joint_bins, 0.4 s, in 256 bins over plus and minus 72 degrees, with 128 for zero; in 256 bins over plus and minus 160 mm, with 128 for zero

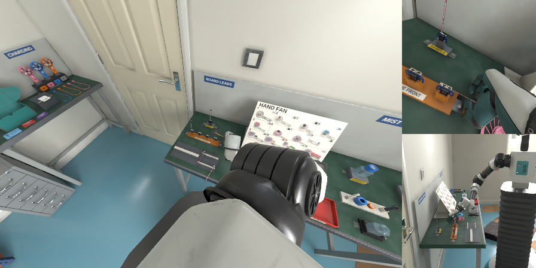R joints -34 43 96 -5 -50 108, 263 -533 801, 20 6 -98, 31 -95 0, 5, tips 18 33 106, 18 62 108, 6 44 74, -10 40 66, -22 39 60. Torso joints 444. Base. Head -48 52. Camera 39 -62 1540, 41 -45 -79, -74 -67 0

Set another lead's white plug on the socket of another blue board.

129 127 126 128 129 127 13 128 128 128 128 128 128 128 128 128 128 128 128 128 128 128 128 128 128 128 128 128
